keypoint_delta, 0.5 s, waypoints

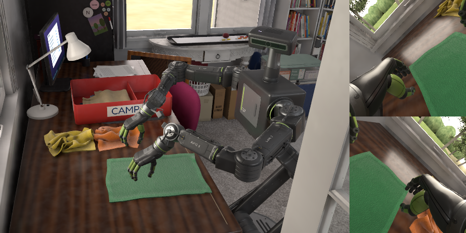R -148 847 1394, -5 100 -3, -93 -5 -38, 41, tips 15 19 124, 21 75 126, 4 75 125, -13 75 122, -27 77 109. L -86 847 1158, -5 100 -1, 99 5 16, 40, tips 14 -19 124, 21 -74 126, 4 -75 125, -12 -75 122, -28 -77 109. Base. Camera 956, 2 45 89, 100 -5 0

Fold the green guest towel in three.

R479506498508500500497501502t500499501i500501500m500501501r500502500l500502500 L473507496506500502497501500t501502500i500498500m500499500r500498500l500498500 B500500500
